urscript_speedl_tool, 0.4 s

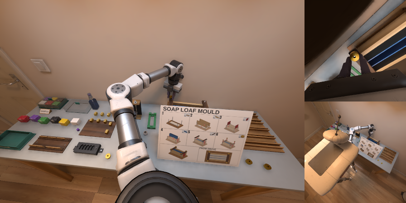R 132 492 573, -1 100 0, 82 1 -57, 24. Base. Camera 1487, 0 68 73, 100 0 0

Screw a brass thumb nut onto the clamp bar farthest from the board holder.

speedl(in_tool([-0.001, -0.001, 0.000, 0.00, 0.00, 0.05]), a=5)
rq_move(172)
set_base([0.000, 0.000, -0.002])
